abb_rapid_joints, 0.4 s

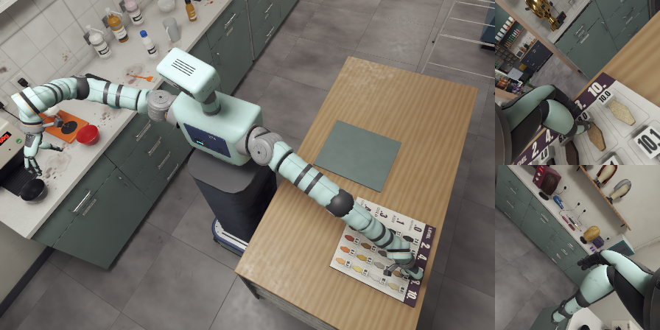R joints 101 88 -54 95 133 -115 71, 442 -344 1428, 0 0 -100, 100 0 0, 81, tips 13 -10 103, 18 89 104, 3 90 105. L joints 39 83 -146 41 30 18 167, 115 855 914, 2 -5 -100, 1 -100 5, 6, tips 13 -26 105, 13 -52 106, 6 -38 52. Torso joints 374. Base. Camera 529 557 2213, -39 -33 -86, -48 87 -12
T_ROB_R: MoveAbsJ [100.7,88.4,-54.4,95.1,132.7,-115.2,70.9], vmax, fine, tool0;
T_ROB_R: g_MoveTo 80.6;
T_ROB_R: Set_thumb [12.6,-10.3,103.3];
T_ROB_R: Set_index [17.8,89.0,104.3];
T_ROB_R: Set_middle [3.4,89.6,105.3];
T_ROB_L: MoveAbsJ [38.6,83.0,-145.7,40.9,29.9,18.2,167.5], vmax, fine, tool0;
T_ROB_L: g_MoveTo 6.5;
T_ROB_L: Set_thumb [13.4,-25.6,104.8];
T_ROB_L: Set_index [12.8,-51.8,106.2];
T_ROB_L: Set_middle [5.7,-37.6,52.4];
Set_torso [374.5];
Set_base [0.0,0.0,0.0];

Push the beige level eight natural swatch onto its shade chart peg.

T_ROB_R: MoveAbsJ [100.7,88.5,-54.3,95.0,132.7,-115.1,70.8], vmax, fine, tool0;
T_ROB_L: MoveAbsJ [41.2,84.8,-146.6,43.6,29.0,17.1,167.2], vmax, fine, tool0;
T_ROB_L: g_MoveTo 11.4;
T_ROB_L: Set_thumb [13.3,-21.9,105.0];
T_ROB_L: Set_index [12.7,-55.6,106.2];
T_ROB_L: Set_middle [5.6,-37.6,53.1];
Set_base [0.1,0.2,0.0];
